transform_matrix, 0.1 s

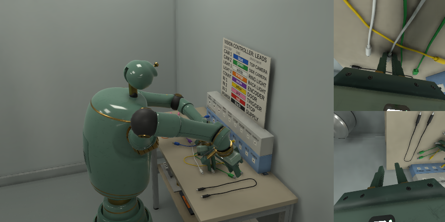R 409 -429 1017, 41 10 -91, -24 97 0, 31. L 462 -101 815, 2 -42 -91, 100 6 -1, 15. Base. Camera -135 -1414 1766, 25 88 -40, 96 -28 -3
right matrix: -0.878 -0.243 0.413 0.409 -0.220 0.970 0.103 -0.429 -0.425 0.000 -0.905 1.017; gripper: 0.031
left matrix: -0.059 0.998 0.021 0.462 0.904 0.063 -0.423 -0.101 -0.424 -0.006 -0.906 0.815; gripper: 0.015
base: 0.000 0.000 0.000

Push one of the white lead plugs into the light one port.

left matrix: -0.059 0.998 0.021 0.462 0.904 0.063 -0.423 -0.101 -0.423 -0.006 -0.906 0.815; gripper: 0.000
